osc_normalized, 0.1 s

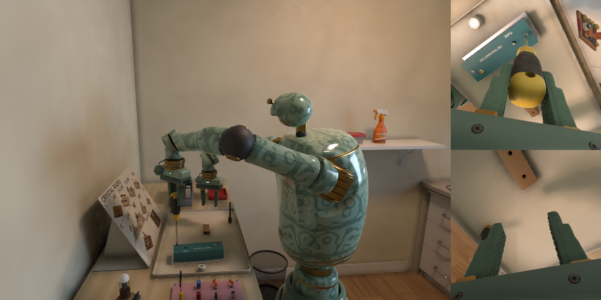R 429 -194 114, 0 0 -100, 94 -33 0, 48. L 556 58 230, 0 0 -100, 71 -71 0, 31. Base. Camera 473 1008 605, -9 -98 -20, -100 9 0

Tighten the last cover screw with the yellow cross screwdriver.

[0.000, 0.000, 0.000, 0.000, 0.000, 0.000, 0.12, -0.002, 0.001, -0.028, 0.003, -0.005, -0.026, 0.55, 0.000, 0.000, 0.000]
